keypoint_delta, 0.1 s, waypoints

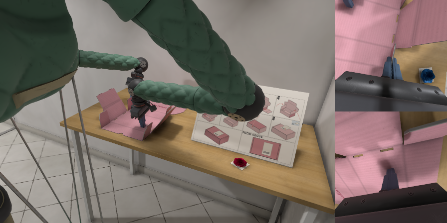R -108 548 956, 7 98 16, -42 17 -89, 0. L -193 504 1181, -21 87 -45, -90 0 43, 2. Base. Camera 562, 1 44 90, 100 -3 0

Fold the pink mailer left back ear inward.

R500510499501501500501501500 L496495491510507510502507514 B500500500
